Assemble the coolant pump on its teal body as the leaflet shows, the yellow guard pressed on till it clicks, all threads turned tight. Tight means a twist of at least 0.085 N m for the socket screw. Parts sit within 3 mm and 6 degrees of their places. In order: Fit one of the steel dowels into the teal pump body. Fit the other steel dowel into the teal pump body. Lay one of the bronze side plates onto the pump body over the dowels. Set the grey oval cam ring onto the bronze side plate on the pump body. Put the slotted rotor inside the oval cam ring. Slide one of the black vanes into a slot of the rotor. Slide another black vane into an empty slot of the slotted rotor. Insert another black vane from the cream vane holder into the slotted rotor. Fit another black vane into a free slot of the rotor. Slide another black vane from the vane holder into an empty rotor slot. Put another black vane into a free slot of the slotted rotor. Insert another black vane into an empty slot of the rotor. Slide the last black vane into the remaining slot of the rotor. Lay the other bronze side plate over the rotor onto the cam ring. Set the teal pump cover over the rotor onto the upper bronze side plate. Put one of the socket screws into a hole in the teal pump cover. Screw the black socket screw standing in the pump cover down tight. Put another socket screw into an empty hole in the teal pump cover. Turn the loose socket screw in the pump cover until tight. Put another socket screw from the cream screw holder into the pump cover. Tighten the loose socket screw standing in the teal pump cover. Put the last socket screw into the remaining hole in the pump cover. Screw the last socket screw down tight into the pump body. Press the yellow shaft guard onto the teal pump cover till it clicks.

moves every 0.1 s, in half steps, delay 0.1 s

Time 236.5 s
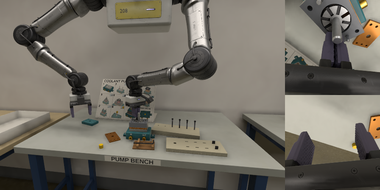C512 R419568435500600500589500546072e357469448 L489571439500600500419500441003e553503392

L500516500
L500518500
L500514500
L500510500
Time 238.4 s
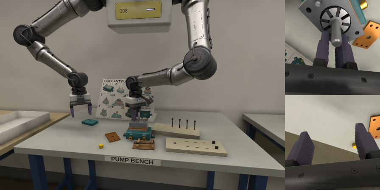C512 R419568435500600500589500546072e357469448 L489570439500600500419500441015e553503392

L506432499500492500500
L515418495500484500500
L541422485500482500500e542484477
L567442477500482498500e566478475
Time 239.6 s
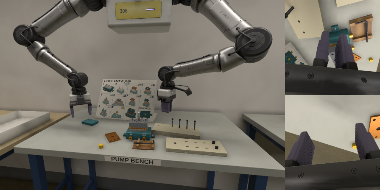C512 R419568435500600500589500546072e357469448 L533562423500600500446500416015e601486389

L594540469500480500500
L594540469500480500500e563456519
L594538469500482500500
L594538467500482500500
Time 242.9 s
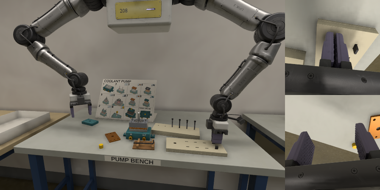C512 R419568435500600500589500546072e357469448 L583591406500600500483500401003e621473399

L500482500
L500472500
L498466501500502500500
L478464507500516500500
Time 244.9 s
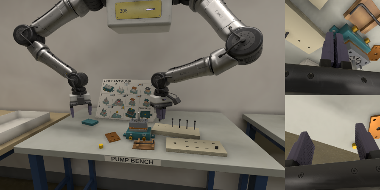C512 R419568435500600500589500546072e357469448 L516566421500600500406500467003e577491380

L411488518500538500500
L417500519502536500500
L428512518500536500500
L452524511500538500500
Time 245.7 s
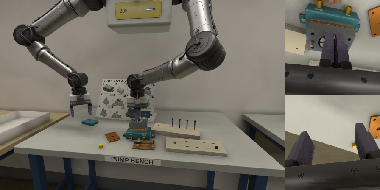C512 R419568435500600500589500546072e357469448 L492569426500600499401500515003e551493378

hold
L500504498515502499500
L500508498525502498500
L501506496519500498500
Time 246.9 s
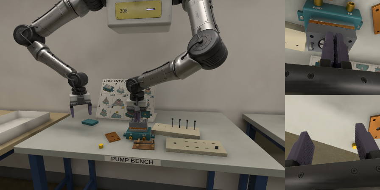C512 R419568435500600500589500546072e357469448 L492572426501599512401499515003e552492377

L500500500490500500500
L500502502481500502500
L499506504483500502500
L501510502489500502500e502514517
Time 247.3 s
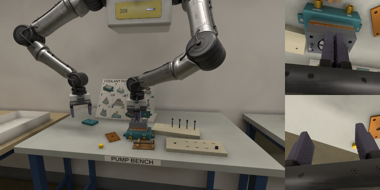C512 R419568435500600500589500546072e357469448 L492572426501600503401500515003e551493379

L501514502493500503500e511516521
L501516502e512516519
L500510500e507510512
L500504500
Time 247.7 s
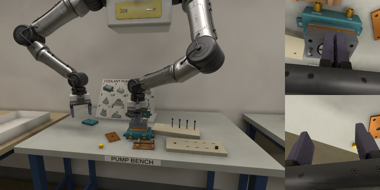C512 R419568435500600500589500546072e357469448 L493575426500600500401500516003e553496382

hold
hold
L500500500500500498512
hold
hold
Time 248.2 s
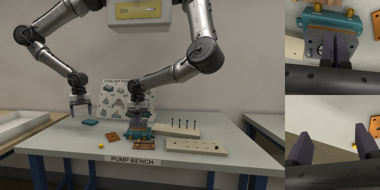C512 R419568435500600500589500546072e357469448 L493575426500600500401500515005e553496382

hold
hold
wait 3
L500488500
L500476500
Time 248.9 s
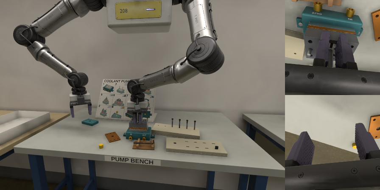C512 R419568435500600500589500546072e357469448 L493575426500600500401500516015e553496382

L500462500
L504456499500498500500
L527466490500484500500
L552484480500470500500
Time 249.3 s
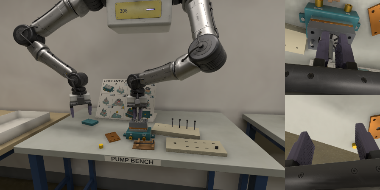C512 R419568435500600500589500546072e357469448 L493566426500600500401500514015e557494379

L572498476500464500500
L576510475500462500500
L578516473500462500500
L579518471500462500500
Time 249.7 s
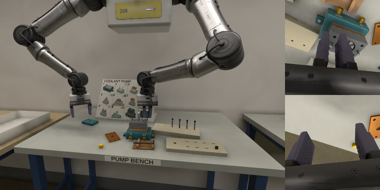C512 R419568435500600500589500546072e357469448 L508567421500600500401500486015e576492381

L579518471500462500500
L578520473500462500500
L576520473500464500500
L577520471500464500500
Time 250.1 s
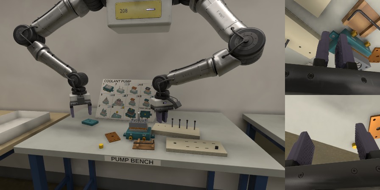C512 R419568435500600500589500546072e357469448 L525571415500600500409500459015e594487385

L579518471500462500500e567470522
L578518473498462500500
L576518473498464500500
L576520473500464500500
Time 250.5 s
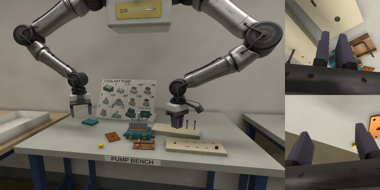C512 R419568435500600500589500546072e357469448 L542575408500600499424500435015e608481391

L579520471500462500500
L579518471500462500500
L576520473500462500500
L576522473500462500500
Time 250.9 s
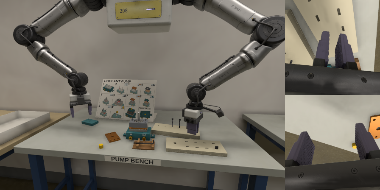C512 R419568435500600500589500546072e357469448 L559579402500600500445500417015e618475396

L570524475500462500500
L561524477500464500500
L545526484500464500500
L527522490500466500500e501504506
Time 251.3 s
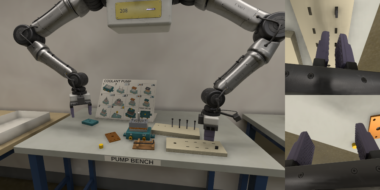C512 R419568435500600500589500546072e357469448 L573584397500600500470500405015e622473401

L513514497500478500500
hold
hold
hold
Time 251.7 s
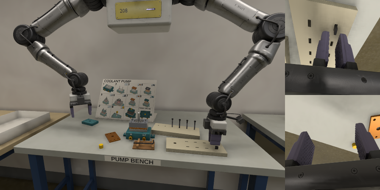C512 R419568435500600500589500546072e357469448 L576587396500600500483500401015e622473401

L499504496
L497508493
L497512495
L498514500
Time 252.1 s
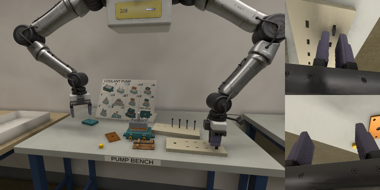C512 R419568435500600500589500546072e357469448 L575588395500600500483500402015e621475400

L500516502
L500514500
hold
hold
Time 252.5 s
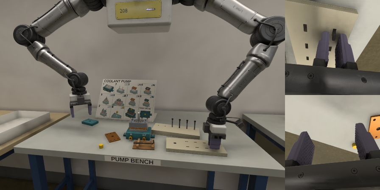C512 R419568435500600500589500546072e357469448 L575591395500600500483500402015e620476400

L500500500500498500485
hold
L500500500500500500500
hold
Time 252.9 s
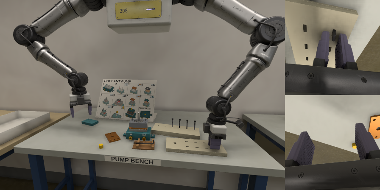C512 R419568435500600500589500546072e357469448 L575591395500600500483500401015e620476401

hold
hold
hold
hold
L500492500
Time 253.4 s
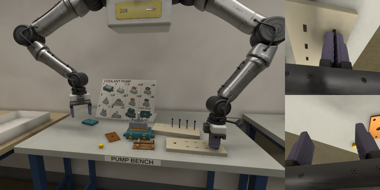C512 R419568435500600500589500546072e357469448 L575591395500600500483500401003e620476400

L500484500
L500474500
L498466501500502500500
L479458511500516500500
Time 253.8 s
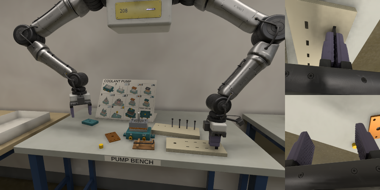C512 R419568435500600500589500546072e357469448 L575587396500600500483500401003e622473401

L457454525500530500500
L436456536500536500500
L422458541500538500500
L418462544500538500500
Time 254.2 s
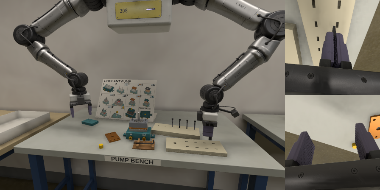C512 R419568435500600500589500546072e357469448 L565577401500600500462500407003e621473399

L417464546500538500500e463528475
L417466546500538500500
L418466544500538500500
L417466546502536500500
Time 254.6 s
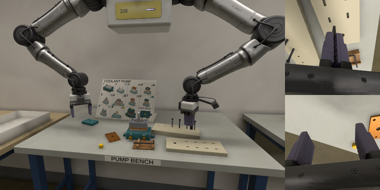C512 R419568435500600500589500546072e357469448 L547569411500600499437499422003e612480394

L417464546502536500500
L418464544500538500500
L418466544500538500500
L417466546500538500500e409538476
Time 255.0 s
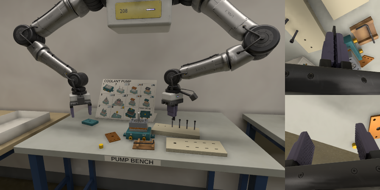C512 R419568435500600500589500546072e357469448 L529561421500600500418500442003e598489390

L417466546500538500500
L415468546500536500500
L415474546500536498500
L415492546500538500500
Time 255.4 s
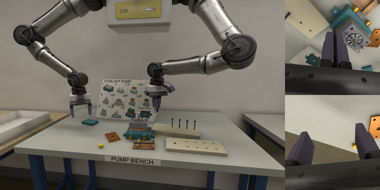C512 R419568435500600500589500546072e357469448 L511554431500600500406500467003e576496387

L422516543500538500500
L440546535502538500500
L460568521502536500500
L482566508500536500500
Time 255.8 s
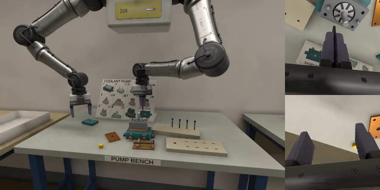C512 R419568435500600500589500546072e357469448 L496560439500600500400500495003e558501389

L493550503500534500500
L500526500500522502500
hold
hold
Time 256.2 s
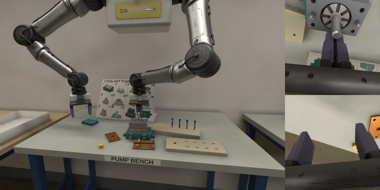C512 R419568435500600500589500546072e357469448 L495569440500600500401500515003e554501388

hold
L498506500487500501500
L500510500477500503500e492516525
L499508504481500502500e503516530
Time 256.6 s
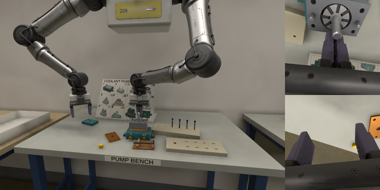C512 R419568435500600500589500546072e357469448 L495570440499600494401500515003e553502391

L500504500e511512521
L500502500
L501502504
L501502504
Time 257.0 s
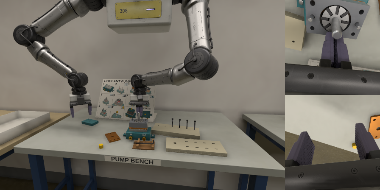C512 R419568435500600500589500546072e357469448 L495571440499599488401500515003e554504394

L500504502
L500504502
hold
hold
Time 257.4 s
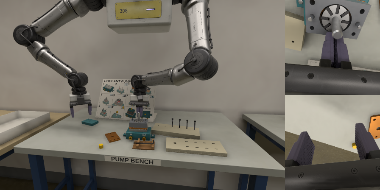C512 R419568435500600500589500546072e357469448 L495571440498599488401500515003e554504394

L500502500510500500500
L500502498519500498500
L501506496517500498500
L501510496511500498500
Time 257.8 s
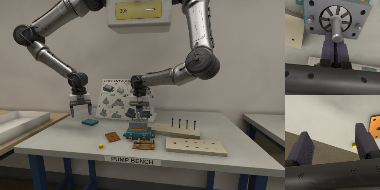C512 R419568435500600500589500546072e357469448 L495572440499600497401500515003e556503392

L500514498506500499500
L499516498
hold
L500504500
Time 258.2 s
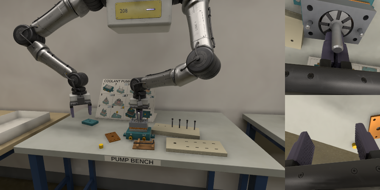C512 R419568435500600500589500546072e357469448 L494575440500600500401500515003e556503392

hold
hold
L500498500500500500512
hold
hold
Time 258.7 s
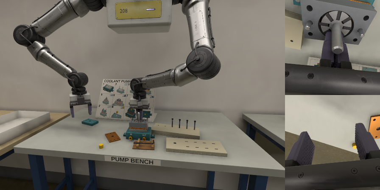C512 R419568435500600500589500546072e357469448 L495575440500600500401500515003e556503392

hold
hold
hold
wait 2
R526504496 L500490500
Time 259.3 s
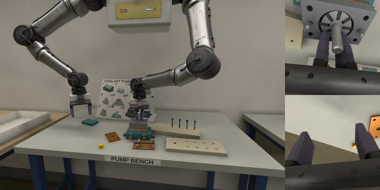C512 R419568435500600500589500546072e357469448 L495575440500600500401500515015e556503392

R553510494 L500476500
R578528490 L502462499
R591546489e565578470 L502454500500498500505
R597554488e575580469 L504448501500484500500
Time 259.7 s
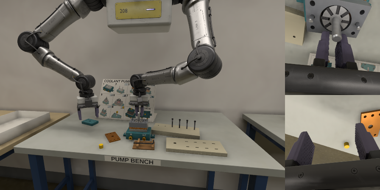C512 R434574433500600500589500546072e367482444 L495567440499600500401499515015e557502390

R595558488e580576474 L512446501500470498500
R591560491 L528450505500464498500
R584560491 L544458504500462500500
R563552492 L558472506500462500500
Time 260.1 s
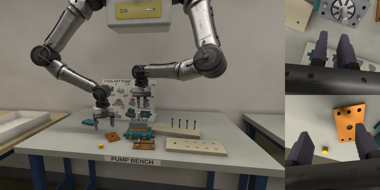C512 R453587431500600500589500546072e384497440 L500556440500600500400500490020e565502392

R540542495 L565486505500464500500
R517524498 L566496508500464500500
L567504506500462500500
L567510506500462500500
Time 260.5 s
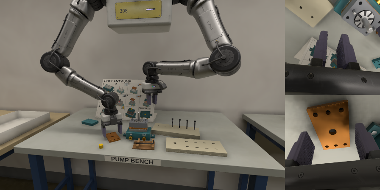C512 R459592430500600500589500546072e391501439 L514555441500600500407500463020e583500397

L567512506500464500500
L568512508500464500500
L568512506500462500500
L567512506500464500500e568470526
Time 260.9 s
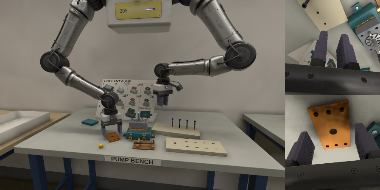C512 R459592430500600500589500546072e391501439 L529557442500600500421500439020e599496404

L567512506500464500500
R500500500 L567512506500464500500
L568512506500464500500
L567512506498462500500
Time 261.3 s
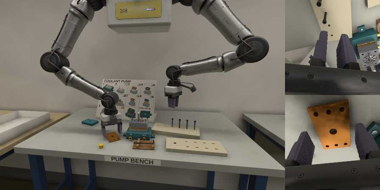C512 R459592430500600500589500546072e391501439 L543560444500600500440500420020e614488410

L567514506500462500500
L565516505500464500500
L565516505500464500500
L556516505500464500500
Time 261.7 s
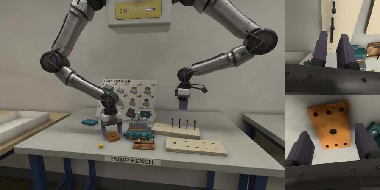C512 R459592430500600500589500546072e391501439 L557563445500600500465500406020e624479417

L546518505500464500500e523476516
L531520501500462500500
L520518501500466500500
L510510502500478500500
